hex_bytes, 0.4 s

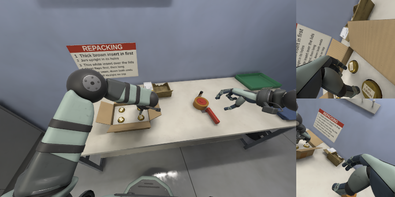R 347 347 306, -39 91 13, -29 -25 92, 46, tips 13 10 104, 20 69 105, 5 69 105, -8 34 55. L -55 527 408, -25 97 -2, 12 1 -99, 35, tips 12 -7 105, 12 -72 106, 5 -36 62, -8 -34 55. Base. Head 2 46. Camera 647, 0 72 69, 100 0 0

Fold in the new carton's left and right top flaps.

8008008008008008006CC80080080080080080080080080080080080074E805542800800800923800800800800800800800800800800800800800800800800800
